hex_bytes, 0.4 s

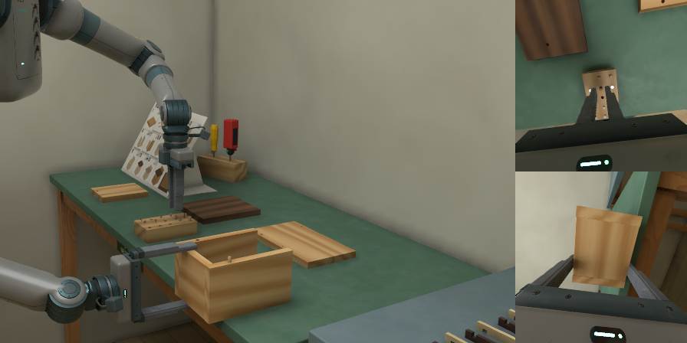R -129 538 1212, 85 1 53, -1 100 0, 119. L -213 517 1640, 0 100 0, 54 0 -84, 20. Base. Camera 599, 1 25 97, 100 -3 0

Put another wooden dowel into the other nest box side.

8008008008008008002657E77FE91F800800800D7F800800800
